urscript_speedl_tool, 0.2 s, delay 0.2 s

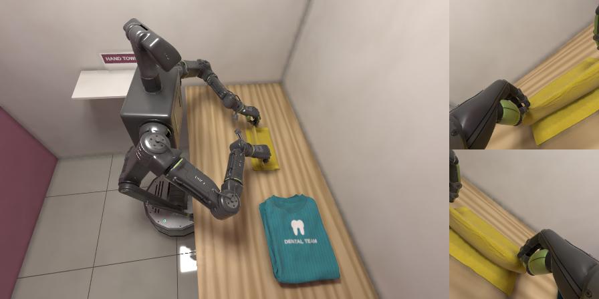R 267 928 603, 27 96 11, 93 -29 21, 0, tips 15 50 120, 22 52 124, 3 57 126, -12 49 122, -27 51 110. L 242 927 827, 30 95 -4, -95 30 -5, 0, tips 14 -47 121, 22 -58 126, 2 -55 125, -12 -50 121, -28 -52 109. Base. Camera 1020, 6 82 57, 100 -7 0

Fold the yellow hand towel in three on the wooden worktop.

speedl(in_tool([0.003, -0.048, 0.041, -0.08, 0.02, 0.00]), a=5) # right
rq_move(255) # right
set_thumb([0.000, 0.000, 0.000]) # right
set_index([0.000, 0.000, 0.000]) # right
set_middle([0.000, 0.000, 0.000]) # right
set_ring([0.000, 0.000, 0.000]) # right
set_little([0.000, 0.000, 0.000]) # right
speedl(in_tool([0.001, 0.048, 0.037, 0.05, 0.01, 0.00]), a=5) # left
rq_move(255) # left
set_thumb([0.000, 0.000, 0.000]) # left
set_index([0.000, 0.000, 0.000]) # left
set_middle([0.000, 0.000, 0.000]) # left
set_ring([0.000, 0.000, 0.000]) # left
set_little([0.000, 0.000, 0.000]) # left
set_base([0.000, 0.000, 0.00])
